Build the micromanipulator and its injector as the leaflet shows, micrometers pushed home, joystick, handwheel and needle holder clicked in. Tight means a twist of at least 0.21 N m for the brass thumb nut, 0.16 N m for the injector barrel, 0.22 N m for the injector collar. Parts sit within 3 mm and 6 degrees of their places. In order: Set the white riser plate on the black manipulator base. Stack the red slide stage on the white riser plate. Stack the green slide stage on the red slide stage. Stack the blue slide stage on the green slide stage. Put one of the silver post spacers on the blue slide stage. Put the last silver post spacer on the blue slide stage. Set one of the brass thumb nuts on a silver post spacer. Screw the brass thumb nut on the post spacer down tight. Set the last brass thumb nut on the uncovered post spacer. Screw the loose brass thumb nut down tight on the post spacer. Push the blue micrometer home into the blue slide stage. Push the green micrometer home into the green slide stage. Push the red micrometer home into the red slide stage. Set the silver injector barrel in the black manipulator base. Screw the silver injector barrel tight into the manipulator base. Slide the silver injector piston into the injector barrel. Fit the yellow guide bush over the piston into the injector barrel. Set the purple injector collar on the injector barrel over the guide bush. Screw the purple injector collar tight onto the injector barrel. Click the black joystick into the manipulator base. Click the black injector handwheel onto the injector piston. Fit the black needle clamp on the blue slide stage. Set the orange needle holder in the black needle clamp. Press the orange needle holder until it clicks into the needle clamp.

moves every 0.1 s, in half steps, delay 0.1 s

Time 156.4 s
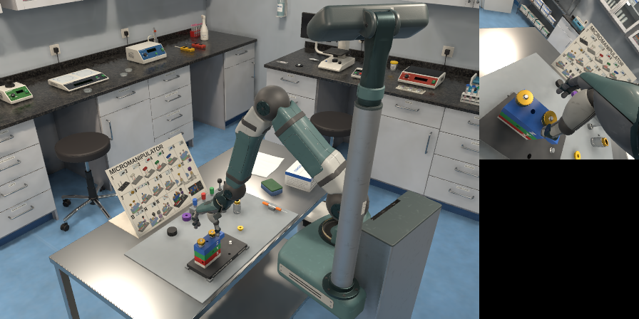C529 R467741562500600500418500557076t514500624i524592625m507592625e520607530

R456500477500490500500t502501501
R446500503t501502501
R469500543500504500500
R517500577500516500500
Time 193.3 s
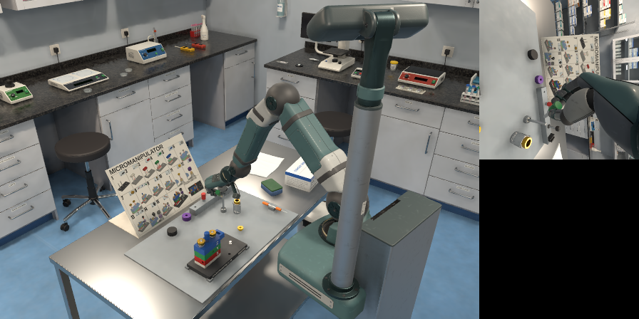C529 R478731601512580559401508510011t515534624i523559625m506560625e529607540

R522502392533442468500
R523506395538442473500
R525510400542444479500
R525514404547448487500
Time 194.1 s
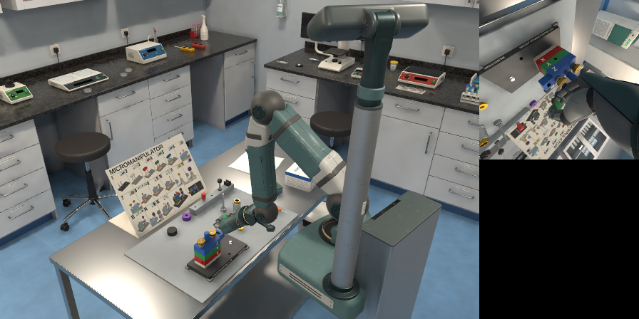C529 R486734560465521591421546459011t515534624i523559625m506560625e513616533

R521536420558460501500
R520542422555460488500
R519546425548462475500
R514550436536464461500
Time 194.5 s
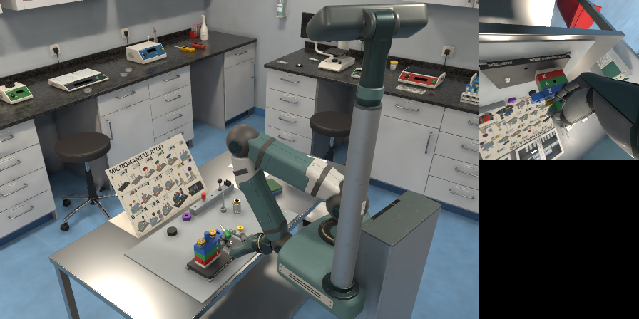C529 R489742544441496581440569460011t515534624i523559625m506560625e498641531

R511554448525466450500
R504562465513472445500
R497566481502480449500
R492544494499490467500
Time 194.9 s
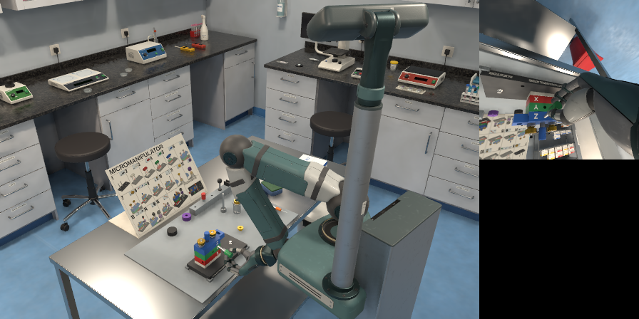C529 R489754537429511569473587459011t515534624i523559625m506560625e495641526

R490516502
R491502505
R493498506498502499500
R496498505
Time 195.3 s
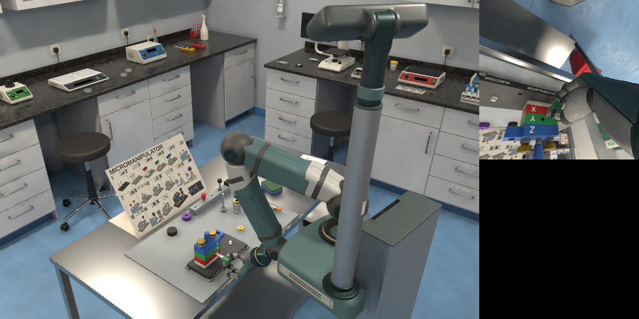C529 R487756538429516568479588458011t515534624i523559625m506560625e496639526

R497500503
hold
hold
hold
R497500503504498500500
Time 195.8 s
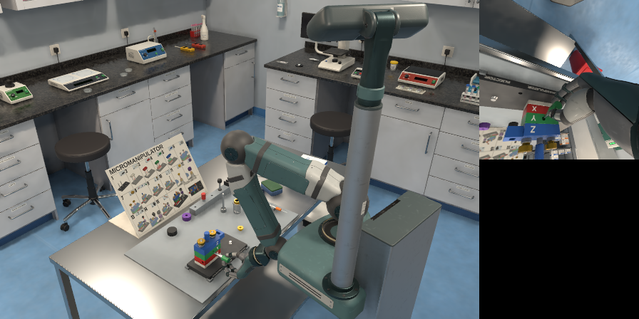C529 R487756538429516568479588458011t515534624i523559625m506560625e496638526

R492500508506496500500
R489500511
R487500510502500501500
R491498507502500501500
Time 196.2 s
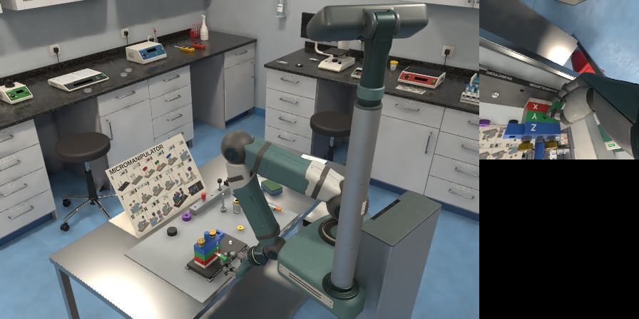C529 R485756540428514568479589460011t515534624i523559625m506560625e497639527

hold
hold
hold
R489500511501500498500
R477500518
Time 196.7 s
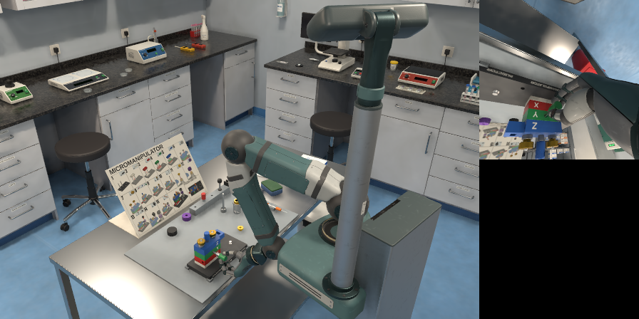C529 R484756541428513568480590461011t515534624i523559625m506560625e497638527

R475500518503500499500
R484500513
hold
hold
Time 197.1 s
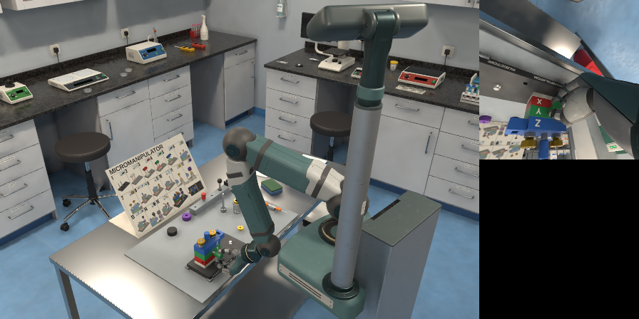C529 R480756544428513568480590462010t515534624i523559625m506560625e498637528

R497500503
hold
Rt501512496i499494498m500493497
Rt500504499i500498499m500498499
Rt500499500i500501500m500501500
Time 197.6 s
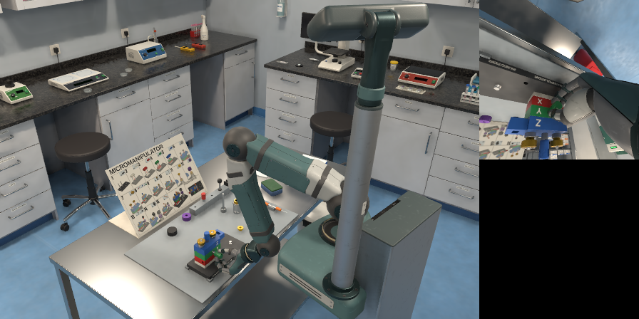C529 R480756544428513568480590462011t515534624i524559625m506560625e498637528

Rt500497500i500503500m500503500
Rt500495500i500505500m500505500
Rt500490500i500510500m500510500
Rt500492500i500510500
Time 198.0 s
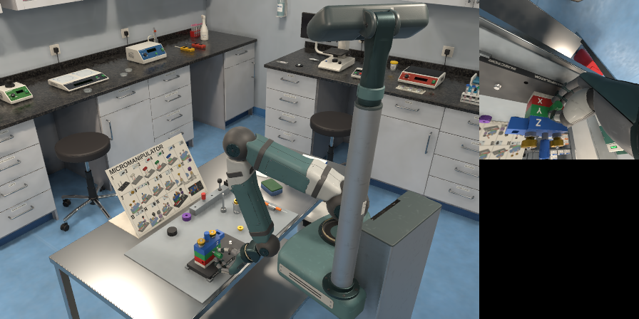C529 R480756544428513568480590462019t515530624i524564625m506564625e498636528

Rt500495500i500505500m500504500
hold
hold
R503498497
R525494482500498500500
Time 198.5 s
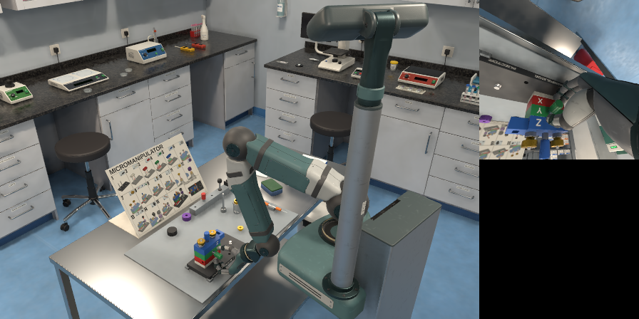C529 R480756544428513568480590462032t515523624i524570625m506570625e498636528

R543484470501498507500
R536448482508502527500
R513412510510510548500
R495402543504520556500
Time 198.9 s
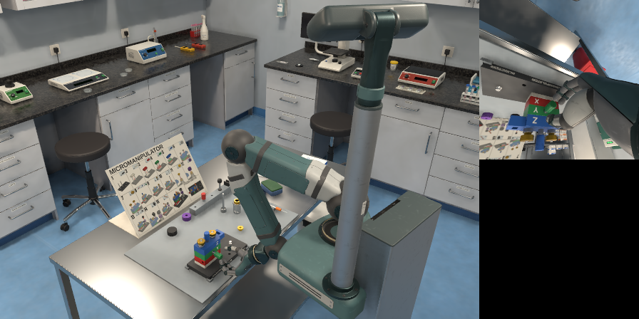C529 R486748540427502569469588465032t515523624i524570625m506570625e497639528

R483410571494528550500
R471430599477536529500
R465446620461538510500
R463466630456540501500
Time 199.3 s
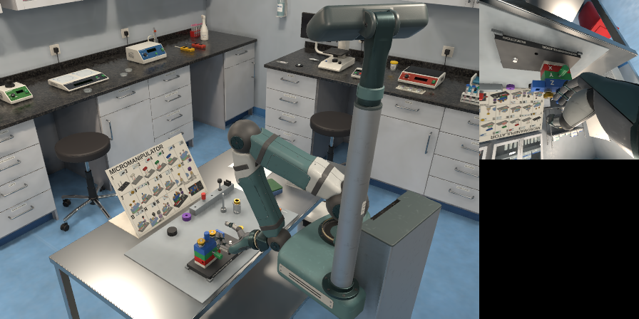C529 R482731557446492584439573468032t515523624i524570625m506570625e508622534

R459484633459540504500
R457502634467538516500
R457514634476536527500
R457522632482532533500
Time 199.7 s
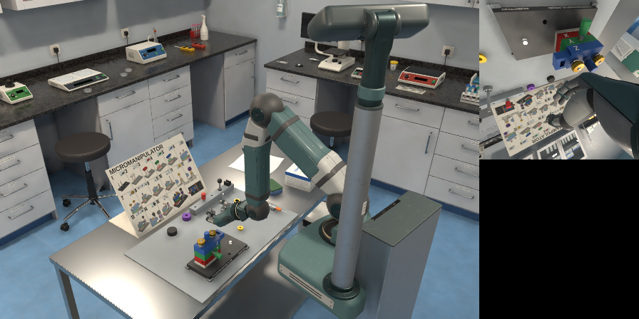C529 R474730589473513595423556470032t515523624i524570625m506570625e518616540

R458528630485530535500
R459536628484528537500
R457542627484526537500
R458546625485524539500
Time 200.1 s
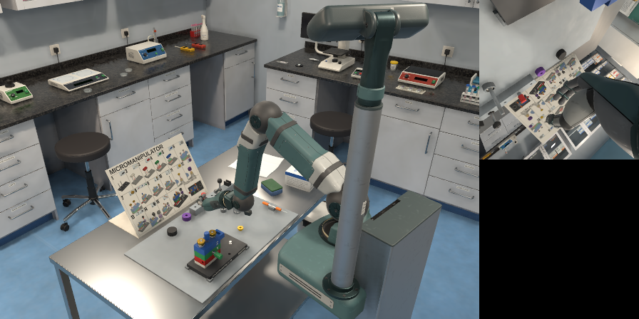C529 R466737617489519598406530483032t515523624i524570625m506570625e517631551

R460550620487522540500
R466554601488518538500
R472554577490514533500
R482542542494506519500
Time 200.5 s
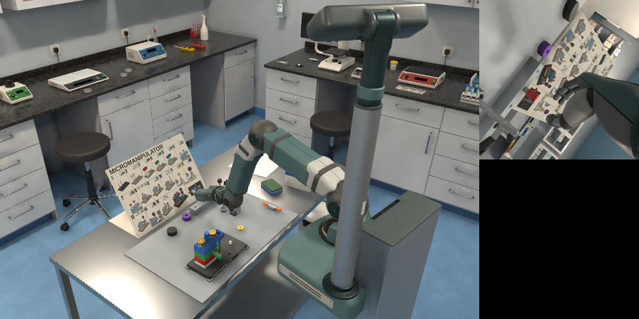C529 R460747637496525597400506495032t515523624i524570625m506570625e517652559

R491530511
R496518494
R498510495
R499506497
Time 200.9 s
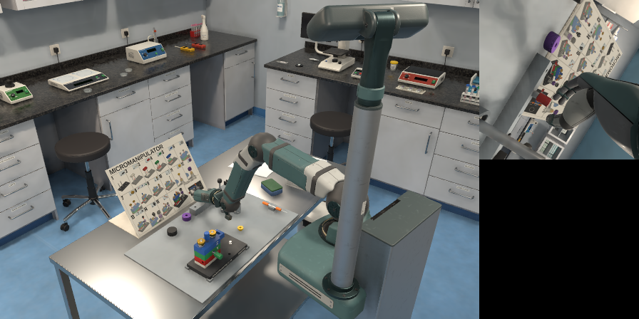C529 R459752641497526596400500497032t515523624i524570625m506570625e517657560

R498504499500500500500
hold
hold
R501514498502500501500
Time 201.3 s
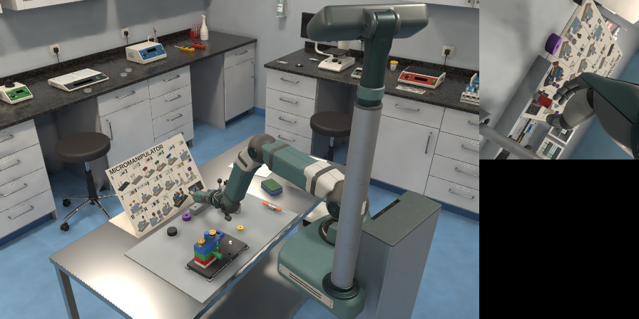C529 R458753641497526596400500496032t515523624i524570625m506570625e517658560

R502526496
R502530496
R499522497
R500512500
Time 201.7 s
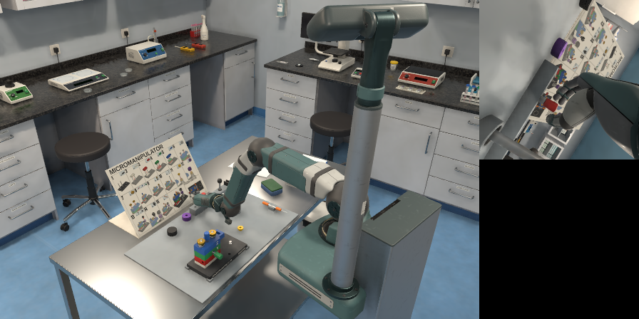C529 R459758640496526597400500496032t515523624i524570625m506570625e516663560

R500504500
hold
hold
Rt500505500i500496500m500496500
hold
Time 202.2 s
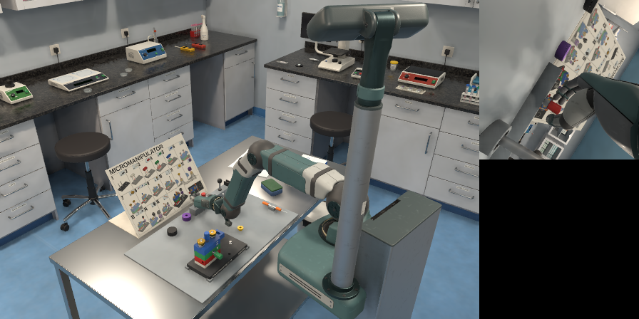C529 R459759640496526597400500496031t515524624i524570625m506569625e516663560

Ri500496500m500496500
Rt500504500i500496500m500496500
Ri500496500m500496500
Rt500504500i500496500m500496500
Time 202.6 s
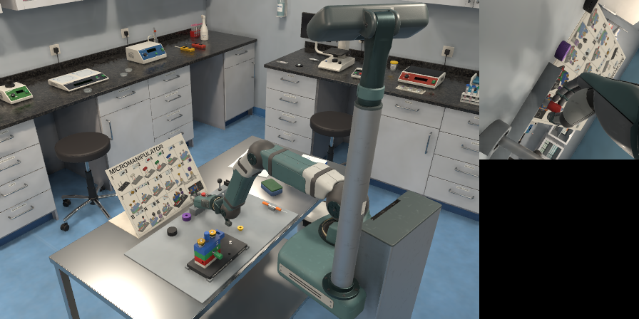C529 R459759640496526597400500496020t515529624i524564625m506564625e516663560

Rt500504500i500496500m500496500
Ri500496500m500496500
Rt500503499i500499500m500499500
Rt501513496i499495498m500495497
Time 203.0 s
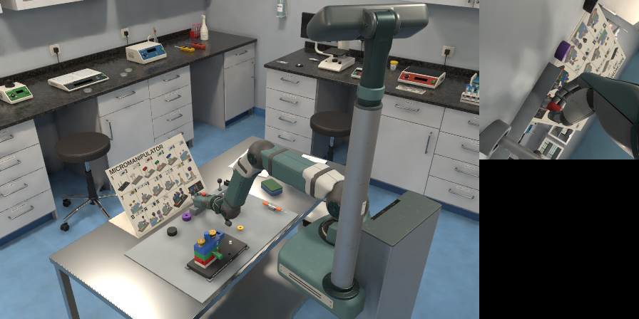C529 R459759640496526597400500496016t515531625i524561625m506561625e516663560

Rt502523491i498491496m499491495
Rt503524491i498489496m499489495
R500496500t503524491i498488496m499488495
R500478500
